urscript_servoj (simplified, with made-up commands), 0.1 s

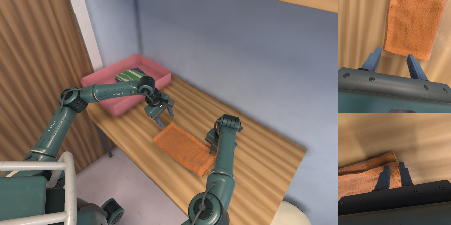R joints 108 7 -113 37 -61 92 26, 622 -126 789, 0 4 -100, 0 -100 -4, 22. L joints 111 32 -94 78 -75 80 -46, 575 125 851, 27 -25 -93, -96 1 -28, 61. Torso joints 108. Base. Camera 181 -261 1475, 50 47 -72, 70 -72 2
right: servoj([1.8915, 0.1264, -1.9788, 0.6372, -1.0592, 1.6077, 0.4617])
right: rq_move(203)
left: servoj([1.9423, 0.5622, -1.6335, 1.3614, -1.3124, 1.3942, -0.7952])
left: rq_move(114)
set_torso([0.108])
set_base([0.000, 0.000, 0.0000])

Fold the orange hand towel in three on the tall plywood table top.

right: servoj([1.8931, 0.1184, -1.9771, 0.6340, -1.0597, 1.6080, 0.4668])
right: rq_move(213)
